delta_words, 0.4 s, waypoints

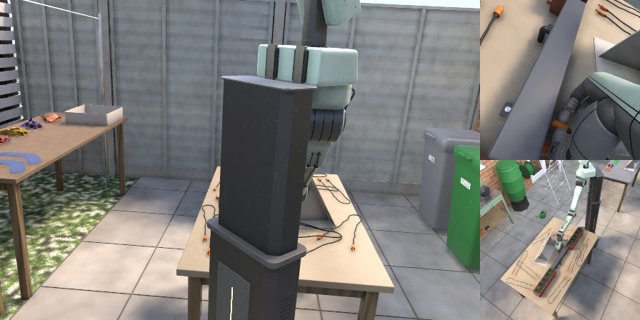R 172 777 1692, -18 94 -28, 23 32 92, 0, tips 22 42 128, 25 68 130, 8 54 77, -13 52 68. Base. Camera 803, 1 30 96, 100 -5 0

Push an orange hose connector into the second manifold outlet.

R left 13 away 1 cw 4 tipright 2 close 1t505523488i505479486m500500499r500500499 B500500500
